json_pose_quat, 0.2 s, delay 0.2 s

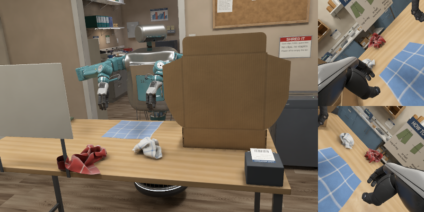R 593 -131 146, 0 0 -100, 99 12 0, 30, tips 15 25 124, 21 69 125, 4 69 125. L 586 146 146, -1 0 -100, -100 10 0, 30, tips 15 -24 124, 21 -69 125, 4 -70 125. Base. Camera 1922 568 536, -93 -27 -27, -26 96 -7
{"right": {"position": [0.593, -0.131, 0.146], "rotation": [0.001, -0.663, -0.749, 0.001], "gripper": 0.030, "thumb": [0.015, 0.025, 0.124], "index": [0.021, 0.069, 0.125], "middle": [0.004, 0.069, 0.125]}, "left": {"position": [0.586, 0.146, 0.146], "rotation": [0.003, 0.671, -0.741, -0.001], "gripper": 0.030, "thumb": [0.015, -0.024, 0.124], "index": [0.021, -0.069, 0.125], "middle": [0.004, -0.070, 0.125]}, "base": [0.000, 0.000, 0.000]}

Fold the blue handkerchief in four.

{"right": {"position": [0.633, -0.117, 0.097], "rotation": [-0.001, -0.687, -0.726, -0.002], "thumb": [0.015, 0.024, 0.124]}, "left": {"position": [0.630, 0.137, 0.097], "rotation": [0.002, 0.699, -0.715, 0.002], "thumb": [0.015, -0.025, 0.124]}}
